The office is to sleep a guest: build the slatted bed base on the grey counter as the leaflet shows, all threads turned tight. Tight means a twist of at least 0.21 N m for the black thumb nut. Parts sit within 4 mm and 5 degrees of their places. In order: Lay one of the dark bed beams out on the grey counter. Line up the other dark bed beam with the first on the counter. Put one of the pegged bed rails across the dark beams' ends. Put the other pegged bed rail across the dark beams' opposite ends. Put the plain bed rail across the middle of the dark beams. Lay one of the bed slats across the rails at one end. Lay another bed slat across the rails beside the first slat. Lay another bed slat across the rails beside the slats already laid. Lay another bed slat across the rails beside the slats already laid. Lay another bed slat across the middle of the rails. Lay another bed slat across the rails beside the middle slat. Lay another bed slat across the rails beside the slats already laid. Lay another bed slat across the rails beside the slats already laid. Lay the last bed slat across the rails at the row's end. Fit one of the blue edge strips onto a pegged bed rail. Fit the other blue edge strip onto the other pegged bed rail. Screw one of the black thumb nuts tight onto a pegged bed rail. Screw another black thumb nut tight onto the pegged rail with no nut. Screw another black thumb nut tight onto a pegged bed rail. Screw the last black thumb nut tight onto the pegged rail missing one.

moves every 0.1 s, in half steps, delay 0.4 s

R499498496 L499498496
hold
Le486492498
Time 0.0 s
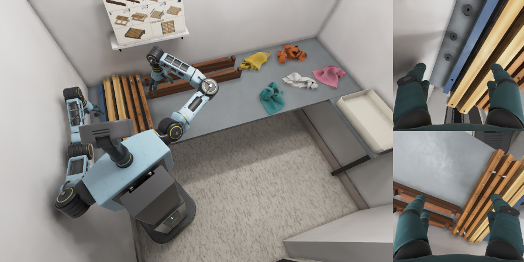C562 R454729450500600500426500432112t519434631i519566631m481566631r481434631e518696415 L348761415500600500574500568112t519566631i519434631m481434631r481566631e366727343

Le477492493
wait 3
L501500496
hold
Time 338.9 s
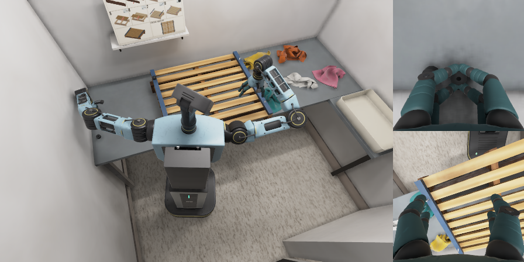C562 R584730440500600500400500502112t519434631i519566631m481566631r481434631e622704379 L328805448496600499531500405000t519506628i519495628m481495628r481505628e372725390

L510488497500492500500t500496499i500507497m500508496r500491496
L521468493500480500500t500497499
L540442486502462500500i500507497m500507497r500492496
L558418482502446500500i500506497
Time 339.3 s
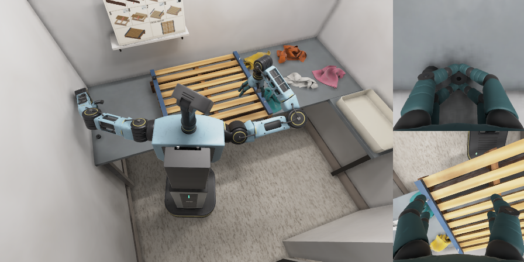C562 R584730440500600500400500502112t519434631i519566631m481566631r481434631e622704379 L328805448496600499531500405000t519506628i519494628m481495629r481506629e372725390

L571402476504432499500t499496499i500507497m500508497r500491496
L579394474504422499500i500508497m500509496r500490496
L587396473504414499500t499495498i500509496m500510495r500489495
L591404471502408498500i500508496m500509496r500491496
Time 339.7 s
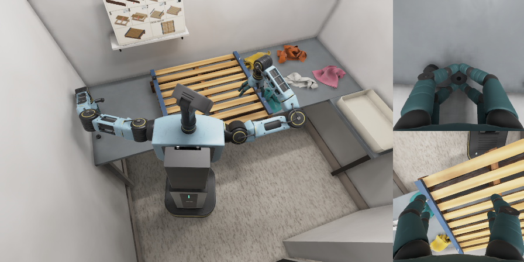C562 R584730440500600500400500502112t519434631i519566631m481566631r481434631e622704379 L332800447496600499543500410000t519507629i519494629m481494629r481506629e371722386

L597412470502404498500t500497499i500506498m500507497r500493497
L601418469501402496500t500498500i500505499m500505498r500495498
L605422469501400496500t500499500i500504499m500504498r500496498e500498460
L603426469501400496500i500503499m500503499r500497499
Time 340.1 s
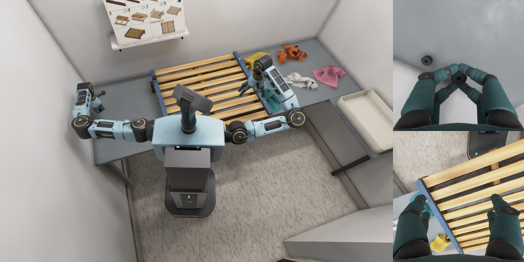C562 R584730440500600500400500502112t519434631i519566631m481566631r481434631e622704379 L345783444496600500577503436000t519506629i519494629m481494629r481505630e369717373

L593430472501402496500t499499500i500502499m500502499r500498499
L578438479501404496500t499500500i500501500m500501500r500499500
L556450484499412496500i500500499m500499500
L537462491499428496500t500501500i500499500r500501500
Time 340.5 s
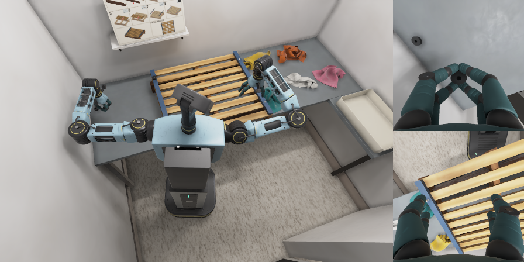C562 R584730440500600500400500502112t519434631i519566631m481566631r481434631e622704380 L361770439497600500599502485000t519507630i519494630m481494630r481506630e369714364

L520476495500448498500
L510486497
hold
Lt499499500i500502500m500501500r500498500
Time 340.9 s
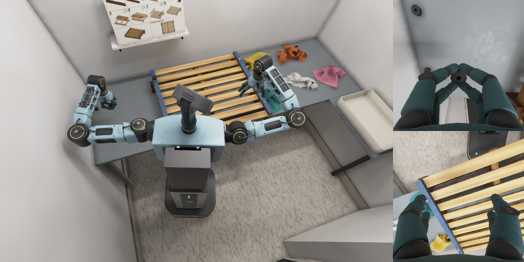C562 R585730440500600500400500502112t519434631i519566631m481566631r481434631e622704380 L372761436499600500593501536000t519508630i519493630m481493630r481507630e369714360

Lm500502499r500497499
hold
Lm500501500r500498500
Li500501500r500499500
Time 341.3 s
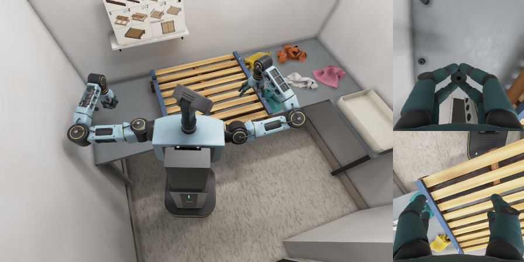C562 R584730440500600500400500502112t519434631i519566631m481566631r481434631e622704380 L374758436499600500586500551000t519508630i519492630m481493630r481508630e369714360

Lt500501500i500499500m500500501r500501500 B501499498
B503497491
Lm500499500 B506493481
B510489471
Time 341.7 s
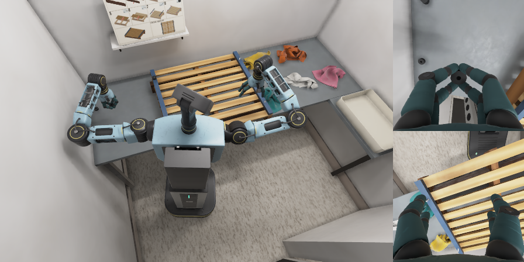C562 R585730440500600500400500502112t519434631i519566631m481566631r481434631e622704379 L374758436500600500586500551000t519508630i519493630m481493630r481507630e369714360

B514486462
B516483453
B518479444
Li500501500m500501500 B521476437
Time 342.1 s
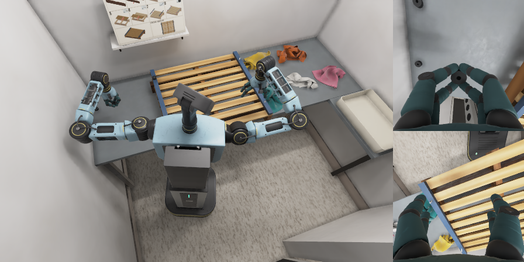C562 R589730438500600500400500505112t519434631i519566631m481566631r481434631e624704377 L379759441500600500588500548000t519508630i519492630m481493631r481508630e371714365

Lt499500500r500499500 B523474431
B525472426
B526470421
Lm500499500 B527468418
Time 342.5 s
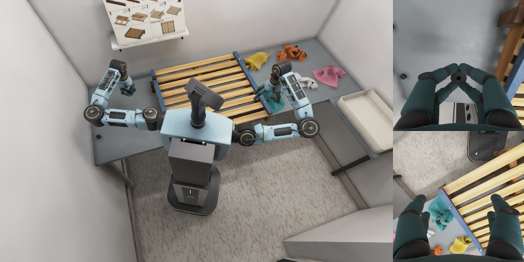C562 R609730431500600500402500519112t519434631i519566631m481566631r481434631e633704367 L401759464500600500594500535000t519508630i519492630m481493630r481508630e381714387

Li500499500r500501500 B527468416
B527468416
B526468417
B526469419
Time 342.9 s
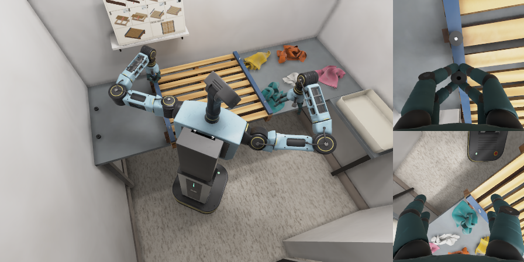C562 R636730414500600500409500540112t519434631i519566631m481566631r481434631e646704347 L441759492500600500599500514000t519508630i519493630m481493631r481508630e403714420

Lr500499500 B525470422
Li500501500m500501500 B524472427
B522474433
B520477439
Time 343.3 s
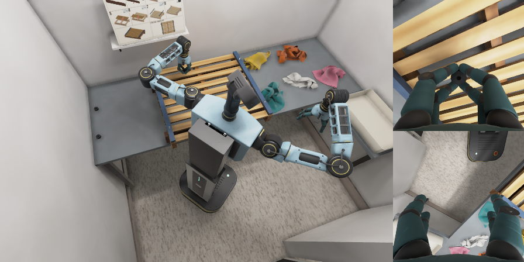C562 R659730392500600500419500559112t519434631i519566631m481566631r481434631e654704321 L485758510500600500600500492000t519508630i519492630m481493630r481508630e437714451

Lm500500499 B518480447
Li500499500m500499500 B515484455
Lr500501500 B512487465
B509491474
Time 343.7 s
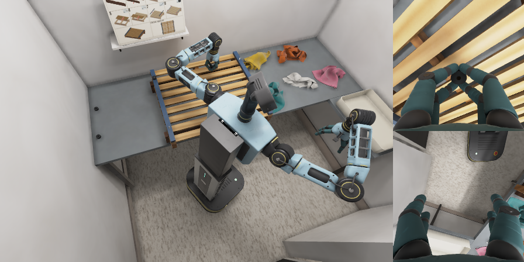C562 R678730362500600500435500576112t519434631i519566631m481566631r481434631e656704297 L536758518499600500595501469000t519508630i519493630m481493630r481508630e472714471

Lr500501500 B506494484
Lr500499500
Li500501500m500501500
hold
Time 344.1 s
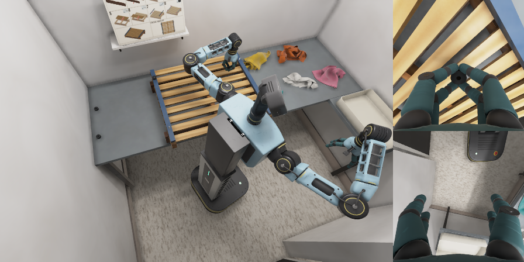C562 R685730345500600500445500584112t519434631i519566631m481566631r481434631e655704282 L563758517499600500591501458000t519508630i519492630m481492630r481508630e496714479

hold
hold
hold
Li500499500m500499500r500501500
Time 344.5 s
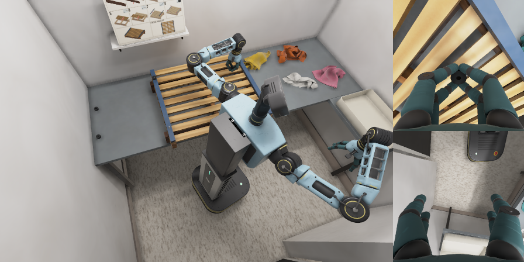C562 R685730343500600500447500585112t519434631i519566631m481566631r481434631e655704279 L567758517500600500590501456000t519508630i519493630m481492630r481507630e501714480

hold
hold
hold
hold
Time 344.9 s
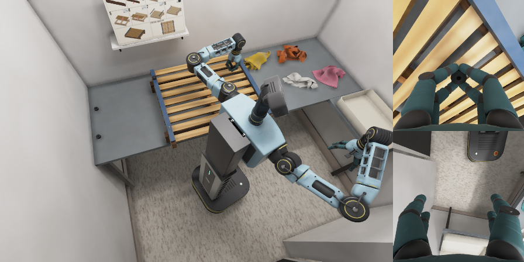C562 R685730343500600500447500585112t519434631i519566631m481566631r481434631e655704279 L567758517500600500590500456000t519508630i519493630m481493630r481507630e501714480

L505484509500492500500i500501500m500501500r500499500
L511466523500484500500
L522448539500472500500
L529440550500464500500
L533444558500458500500
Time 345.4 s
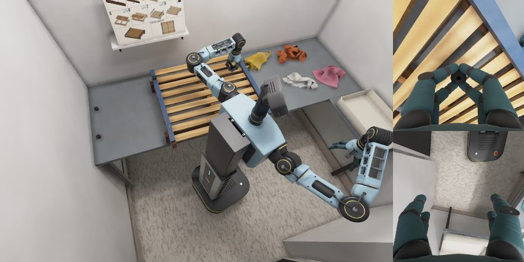C562 R685730343500600500447500585112t519434631i519566631m481566631r481434631e655704279 L567758517500600500590500456000t519508630i519492630m481492630r481508630e501714480

L535454562502454500500i500499500m500499500r500501500
L535470562502454500500
L535484562502454500500
L535498562502454500500
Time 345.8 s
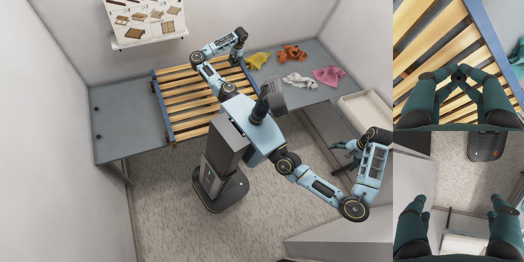C562 R685730343500600500447500585112t519434631i519566631m481566631r481434631e655704279 L570752523500600500595500467000t519508630i519493630m481493630r481508630e506714484

L535506562502454500500r500499500
L535512562502454500500i500501500m500501500
L535514564502454500500
L537512563502454500500
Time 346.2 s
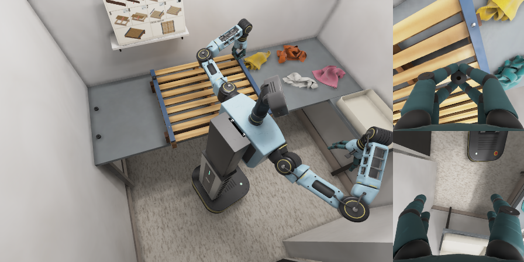C562 R685730343500600500447500585112t519434631i519566631m481566631r481434631e655704279 L576746533500600499600500492000t519508630i519492630m481492630r481508630e517715491

L537510561502456500500
L532506554502462500500m500499500
L526506543502472500500i500499500r500501500
L516508526504482499500
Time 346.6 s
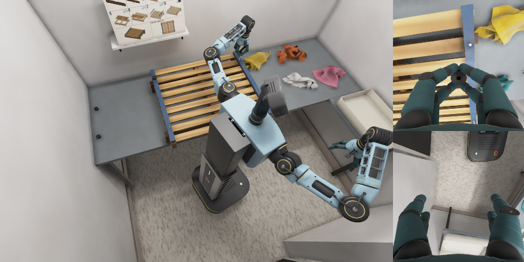C562 R685730343500600500447500585112t519434631i519566631m481566631r481434631e655704279 L583748545500600499598500521000t519508630i519493630m481493630r481507630e528715494

L506514513
L501514504
L498510500i500501500m500501500r500499500
hold
